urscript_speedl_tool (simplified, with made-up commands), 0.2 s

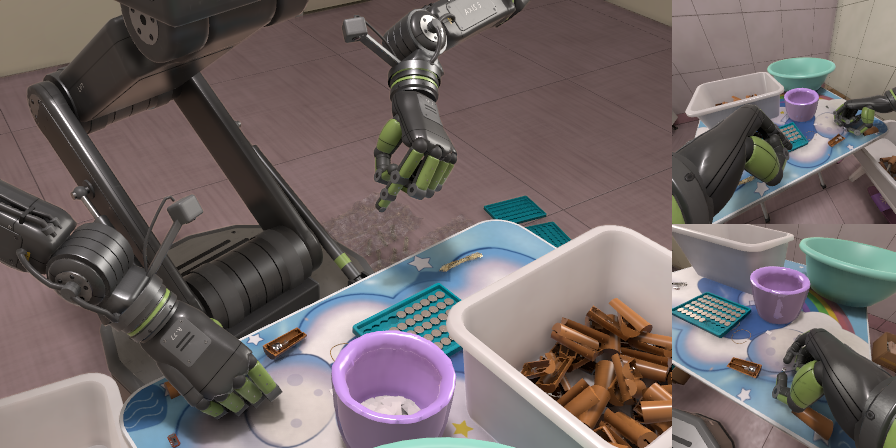R -86 623 566, 35 87 34, 69 0 -72, 7, tips 18 31 106, 18 63 108, 7 43 74, -10 41 65, -22 39 59. L 58 505 741, -42 80 -42, -48 20 85, 0, tips 21 -44 81, 18 -48 125, 6 -44 75, -10 -40 66, -22 -39 60. Camera 624, 0 59 81, 100 0 0

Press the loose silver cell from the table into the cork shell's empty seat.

right: speedl(in_tool([0.007, 0.002, -0.003, 0.00, -0.59, -0.01]), a=5)
right: rq_move(236)
right: set_thumb([0.000, 0.000, 0.000])
right: set_index([0.000, 0.000, 0.000])
right: set_middle([0.000, 0.000, 0.000])
right: set_ring([0.000, 0.000, 0.000])
right: set_little([0.000, 0.000, 0.000])
left: speedl(in_tool([0.000, 0.000, 0.000, 0.00, 0.00, 0.00]), a=5)
left: rq_move(255)
left: set_thumb([0.000, 0.000, 0.000])
left: set_index([0.000, 0.000, 0.000])
left: set_middle([0.000, 0.000, 0.000])
left: set_ring([0.000, 0.000, 0.000])
left: set_little([0.000, 0.000, 0.000])
